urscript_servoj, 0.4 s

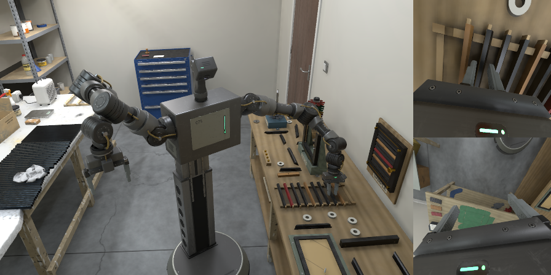R joints -5 140 7 97 -80 49 107, 378 -538 1357, 0 0 -100, 0 100 0, 110. L joints 32 71 -60 75 -51 -2 -125, 416 603 820, 18 -10 -98, -50 -87 0, 26. Torso joints 845. Base. Camera 1284 -655 2001, -76 42 -49, 50 86 -5
servoj([-0.0937, 2.4448, 0.1170, 1.6898, -1.4037, 0.8575, 1.8644]) # right
rq_move(0) # right
servoj([0.5650, 1.2434, -1.0406, 1.3065, -0.8940, -0.0365, -2.1732]) # left
rq_move(194) # left
set_torso([0.845])
set_base([0.000, 0.000, 0.0000])

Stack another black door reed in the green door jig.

servoj([0.5504, 1.2178, -1.0508, 1.2678, -0.8652, -0.0328, -2.1938]) # left
set_base([0.000, 0.000, -0.0003])
